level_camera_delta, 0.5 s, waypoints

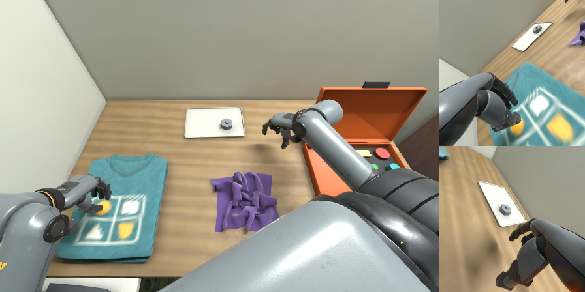R 209 573 451, 1 100 1, -59 0 81, 48, tips 17 2 124, 27 90 125, 6 44 75, -13 40 66. L -328 527 191, 0 100 -2, -13 -2 -99, 14, tips 17 -31 124, 25 -62 125, 6 -62 125, -14 -63 121. Base. Camera 655, 0 81 58, 100 0 0

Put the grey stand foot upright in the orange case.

R346493625501440503501i500500500m500500499r500500500 L500500500500500500499t500500500i500500500m500501500r500500500 B500500500
